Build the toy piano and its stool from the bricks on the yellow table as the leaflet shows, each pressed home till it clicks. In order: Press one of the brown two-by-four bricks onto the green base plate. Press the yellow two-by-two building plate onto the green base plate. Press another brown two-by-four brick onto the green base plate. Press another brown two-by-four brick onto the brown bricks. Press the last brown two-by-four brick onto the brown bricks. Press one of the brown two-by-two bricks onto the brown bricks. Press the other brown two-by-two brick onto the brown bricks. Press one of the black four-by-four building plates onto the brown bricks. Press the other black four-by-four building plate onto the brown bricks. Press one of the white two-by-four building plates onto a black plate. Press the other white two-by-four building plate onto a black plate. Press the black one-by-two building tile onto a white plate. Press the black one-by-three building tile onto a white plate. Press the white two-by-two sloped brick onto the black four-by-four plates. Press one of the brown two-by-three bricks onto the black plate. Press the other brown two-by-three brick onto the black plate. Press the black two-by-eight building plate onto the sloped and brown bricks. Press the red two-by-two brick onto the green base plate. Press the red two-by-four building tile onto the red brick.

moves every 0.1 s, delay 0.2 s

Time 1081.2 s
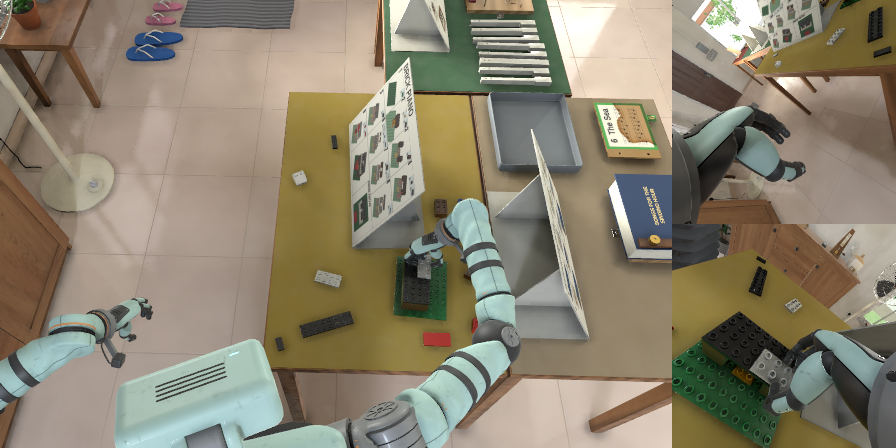C559 R553798401509598482402512514019t513515591i515555591m505537558e577753337 L395778355500600500462500407039t512487604i518435605m503435605e333735281

R502491497505498503500t500498500i499507500m500500502
R503492498505498503500t501504499i500497500m500500505
R502494499504498502500t502506499
R500496499i501495500
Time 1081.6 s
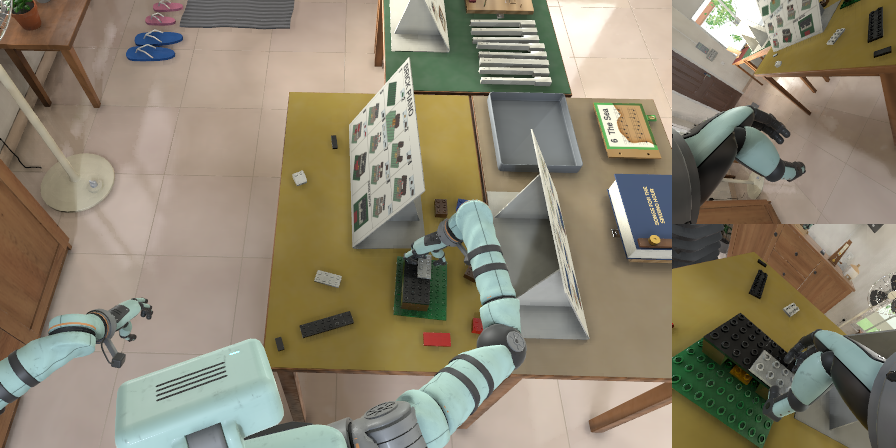C559 R553796401506599487401508512024t512511591i514560592m505537558e579753334 L395778355500600500462500407039t512487604i518435605m503435605e333735281

R500498499500500500500t501504500i501495500
Rt501504500i501495500
Rt500504500i500495500
R499499498t500504500i500495500
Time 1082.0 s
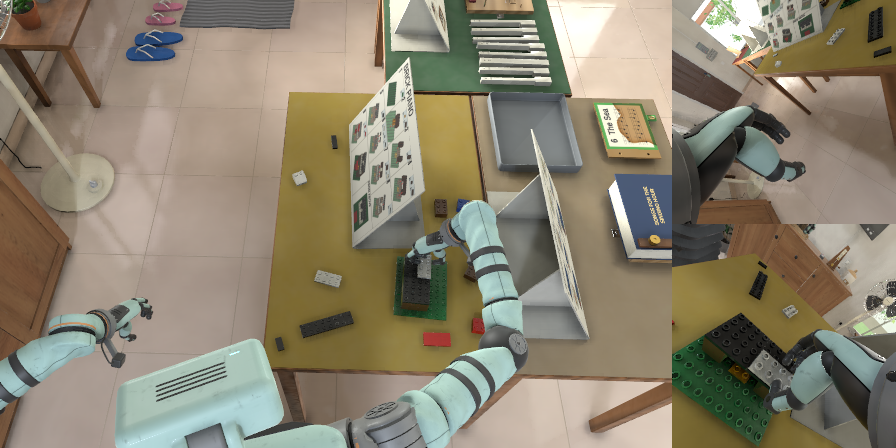C559 R554795401505599491401506511015t514518590i515554592m505537562e580753333 L395778355500600500462500407039t512487604i518435605m503435605e333735281

Rt500504500i500495500
R500499499t501504500i501495500
R500500499t501504500i501495500
R499501499t501504500i501495499
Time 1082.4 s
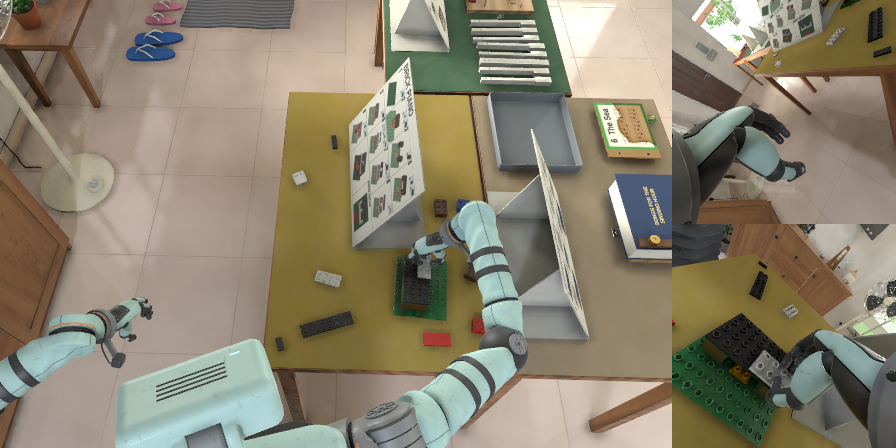C559 R554795401505599491401506511008t514522590i515549592m505537562e580753333 L395778355500600500462500407039t512487604i518435605m503435605e333735281

R499501499t500504500i500496499
R500501499t500504500
R500505499t500504500
R500509499t500505500
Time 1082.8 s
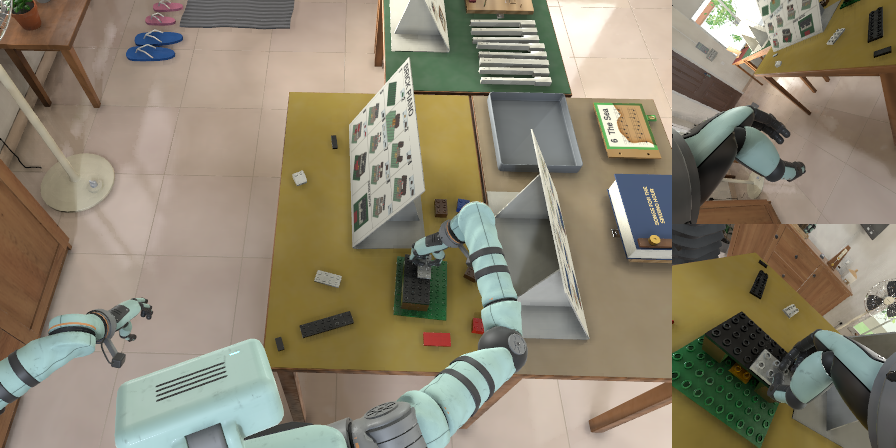C559 R554797401505599491401506511000t515527591i516543591m505537562e579753333 L395778355500600500462500407039t512487604i518435605m503435605e333735281

R500511499
R500513499499500499500i500500501
R500513499499500496500t499502502
R499513499499499495500t499502502
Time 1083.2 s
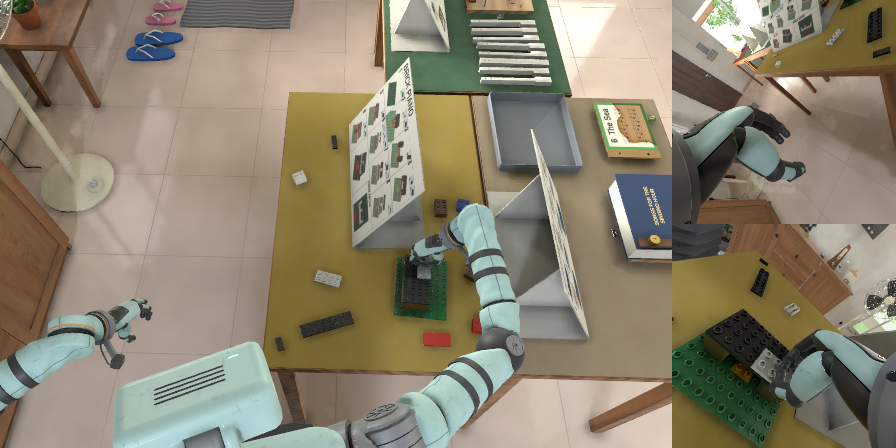C559 R554798401505599491401506511000t516532589i516542590m505537562e579754334 L395778354500600500462500407039t512487604i518435605m503435605e333735281

R500513498499499497500
hold
Rt499504499i500496499m500500499
Rt500512494i502490494m500500497
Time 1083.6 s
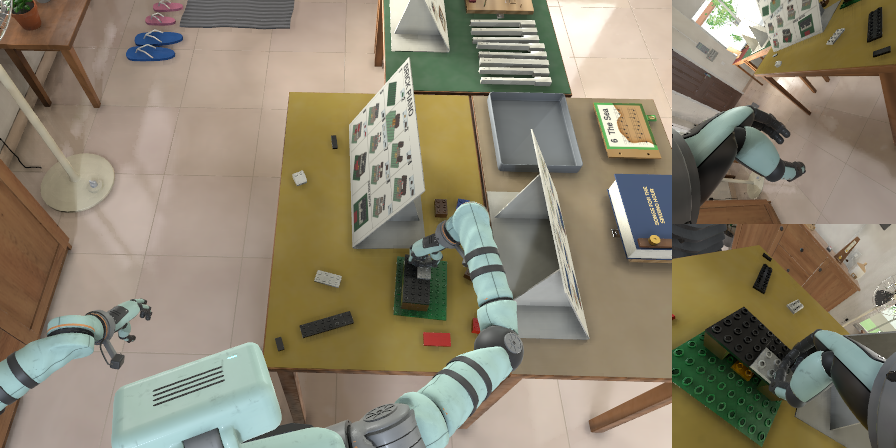C559 R553798401510599490401511511000t516531589i517541589m505537562e578754335 L395778354501600500462500407039t512487604i518435605m503435605e333735281

R501511498t501517490i503486490
R502507498500500499500m500500497
R502503498m500500497
R501500498t501518490i503486490
R501497498m500500498
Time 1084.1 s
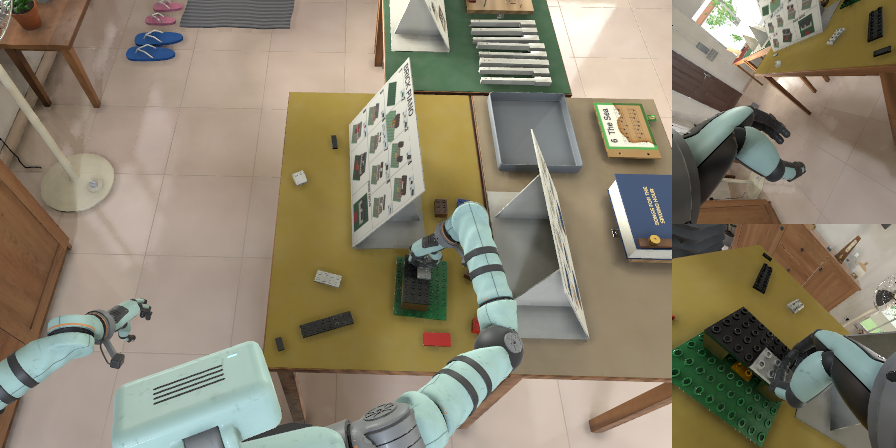C559 R553798402511599490401512510000t516532588i517540589m506537559e578754335 L395778355501600500462500407039t512487604i518435605m503435605e333735281

R501493498t501513493i502491493m500500501
R501490498t500502498i500503499m500499503
R500489498t499495501i499511501
R498489497500501500500t499500501i499506502m500499503
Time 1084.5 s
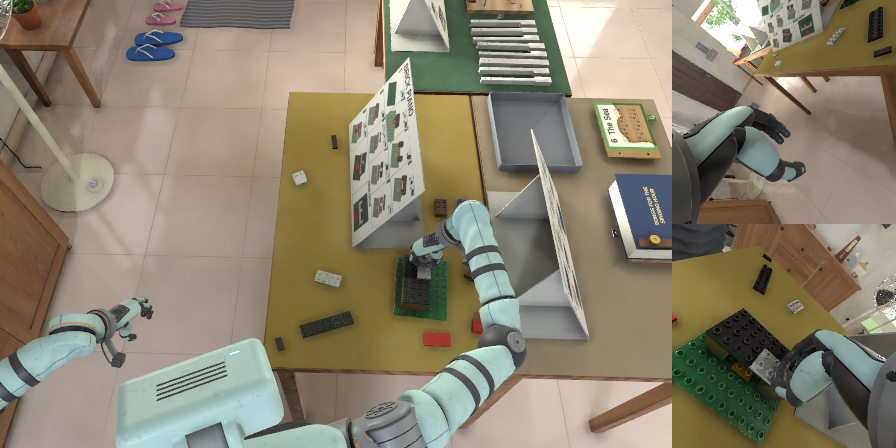C559 R554797401511599490401512511000t516533589i517540590m506537558e579753334 L395778355500600500462500407039t512487604i518435605m503435605e333735281

R491490491500507501500t499494502i499508502m500501503
R484492483500515501500t499491501i498510501e514502479
R475494475500524501500t499486500i498515500
R467495472500530501500t499485501i498515500
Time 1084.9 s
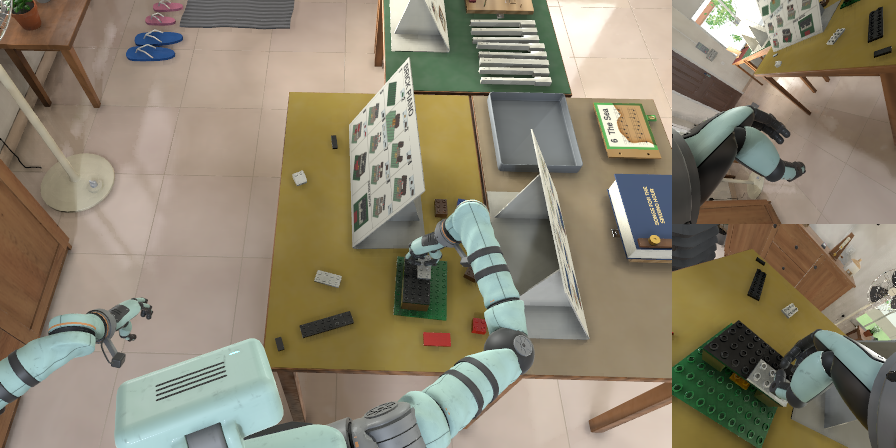C559 R551793399510599489402512518001t515530590i516550592m506536562e582751332 L395778355500600500462500407039t512487604i518435605m503435605e333735281

R463496474501533501500t499489501
R461498479501534502500t499493500e510495481
R460501485501534502500e503499494
R460502491501534502500e496504506
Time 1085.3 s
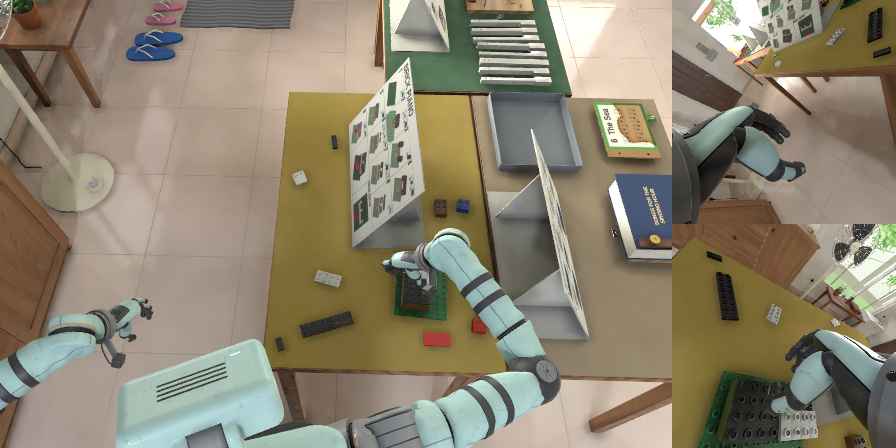C559 R536792388504599487421511560025t514514591i513565592m506537562e590749319 L395778355500600500462500407039t512487604i518435605m503435605e333735281

R460504497501534502500e488513517
R459505503501534502500e479523527
R459507509502535501500e469530535
R460508515502534501500e459532538
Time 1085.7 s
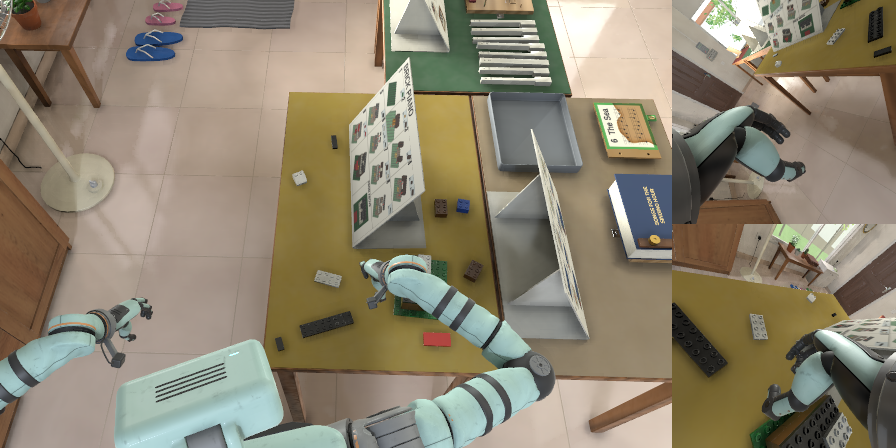C559 R519794385496599488462510592027t513512591i513566592m506537562e589750321 L395778355500600500462500407039t512487604i518435605m503435605e333735281

R462508519502531501500
R465509520502528500500
R474508517502521499500
R483507512501514499500
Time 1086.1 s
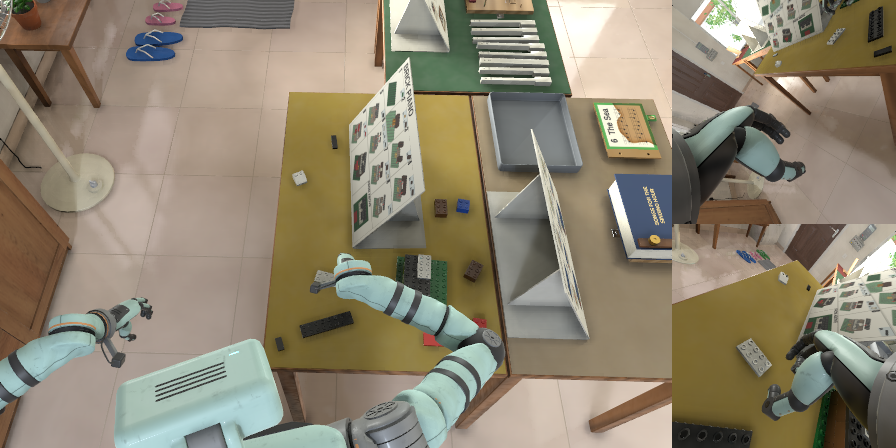C559 R503797391490599493506507600027t513512591i513566592m506537562e572763336 L395778355500600500462500407039t512487604i518435605m503435605e333735281

R492506506501507500500
R498504501
R501501499500500500500
hold
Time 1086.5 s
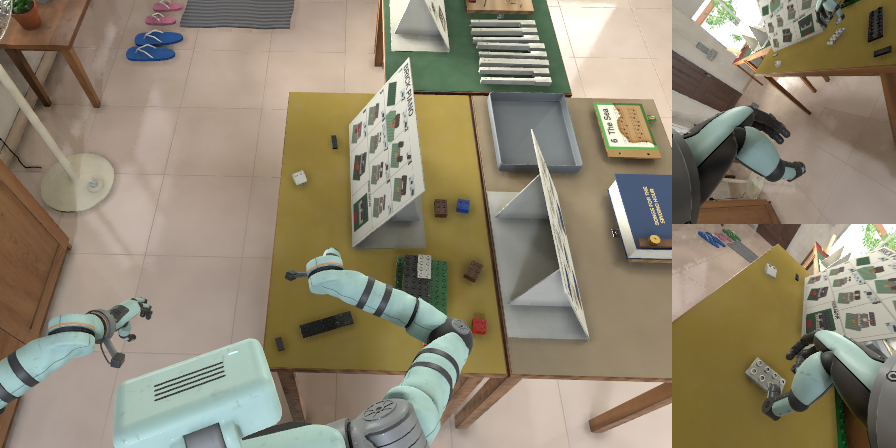C559 R494801398490599497529506596027t513512591i513566592m506537562e559769343 L395778355500600500462500407039t512487604i518435605m503435605e333735281

hold
R502504500
R503510501500499500500
R502516501
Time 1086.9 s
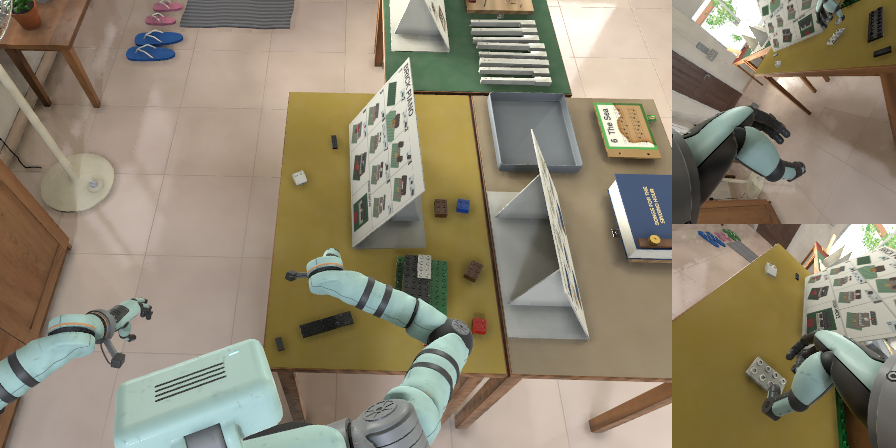C559 R494802398490599497528506596027t513512591i513566592m506537562e559769343 L395778355500600500462500407039t512487604i518435605m503435605e333735281

R501521500
R500518499
R500511499
R501506499
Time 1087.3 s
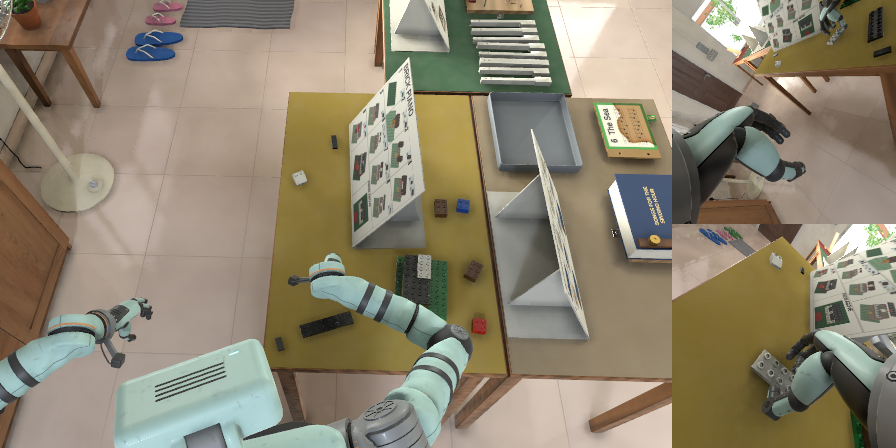C559 R495810398490599497528506596027t513512591i513566592m506537562e559771341 L395778355500600500462500407039t512487604i518435605m503435605e333735281

R501503499
hold
hold
Rt500503500i500498501
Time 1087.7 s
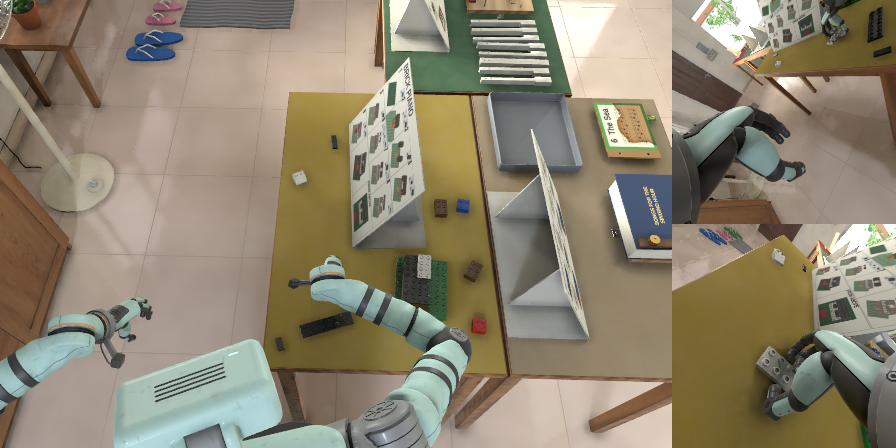C559 R495813398490599497528505596027t513512591i513566591m506537562e559773340 L395778355500600500462500407039t512487604i518435605m503435605e333735281

Rt500505500i500495501
hold
Ri500495501
Rt501502500i501495501
Ri501495501
